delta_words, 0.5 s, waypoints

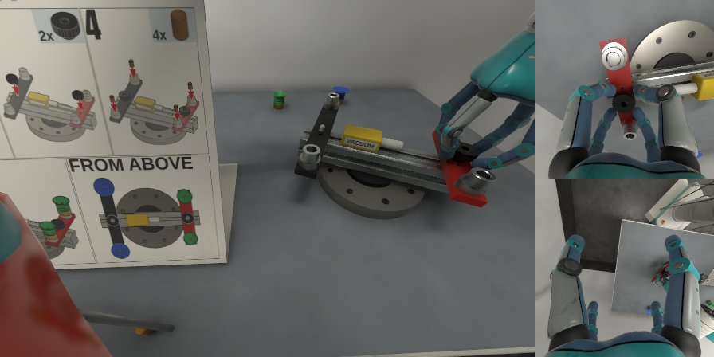R 489 -103 90, 0 100 0, -83 0 56, 126, tips 0 -73 123, 72 0 123, 0 72 123, -72 0 123. L 264 160 212, 0 100 0, -98 0 -22, 37, tips 0 25 123, 25 0 123, 0 -26 122, -25 0 123. Base. Head 34 46. Camera 257, 0 72 70, 100 0 0

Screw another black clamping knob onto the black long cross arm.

R right 0 tipaway 0r500500500 L left 5 up 25 away 5 ccw 1 open 7t500506500i506500500m500495501r494500500 E500500
